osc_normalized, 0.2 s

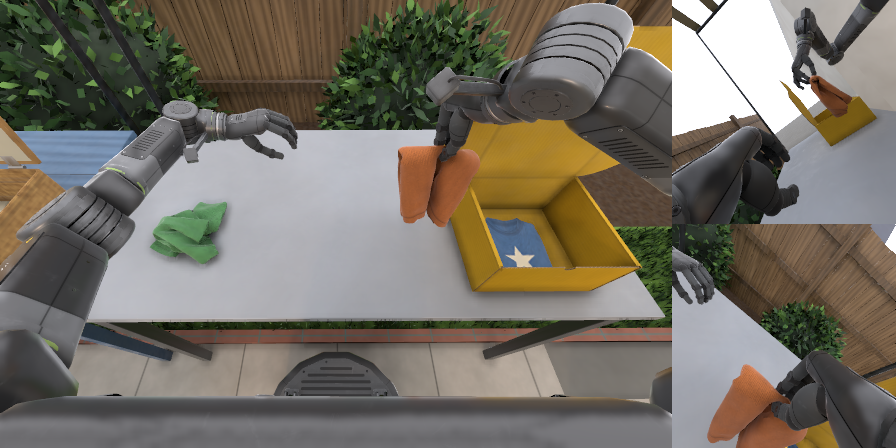R 446 -186 322, 6 1 -100, 100 7 6, 1, tips 15 33 125, 22 50 126, 2 49 126, -13 88 122, -28 95 107. L 589 123 201, 6 -67 -74, -7 74 -67, 33, tips 15 -23 124, 21 -71 125, 4 -71 125, -12 -72 121, -28 -74 109. Base. Head 0 54. Camera 74 0 631, 57 0 -82, 0 -100 0

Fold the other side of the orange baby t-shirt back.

[-0.027, 0.127, -0.056, -0.003, 0.034, 0.013, 1.00, 0.000, 0.000, 0.000, 0.000, 0.000, 0.000, 0.000, 0.000, 0.000, 0.000, 0.000, 0.000, 0.000, 0.000, 0.000, 0.000, 0.002, 0.000, 0.000, 0.000, 0.000, 0.31, 0.000, 0.000, 0.000, 0.000, 0.000, 0.000, 0.000, 0.000, 0.000, 0.000, 0.000, 0.000, 0.000, 0.000, 0.000, 0.000, 0.000, 0.000, 0.000, 0.000]
